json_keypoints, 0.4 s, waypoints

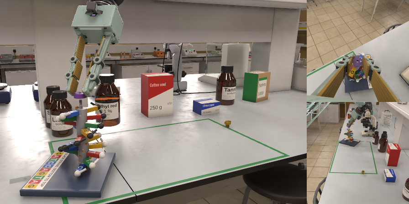R 958 -412 1158, 39 47 -79, 77 -64 0, 33. Base. Camera 1090 321 1296, -41 -88 -24, -91 42 1
{"arm": {"points": [910.6, -469.2, 1252.7, 937.2, -395.6, 1157.9, 977.8, -429.3, 1157.9]}, "base": [0.0, 0.0, 0.000]}

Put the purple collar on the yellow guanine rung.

{"arm": {"points": [911.3, -469.3, 1235.0, 941.2, -398.7, 1140.2, 974.6, -426.4, 1140.0]}, "base": [0.2, 0.0, 0.000]}
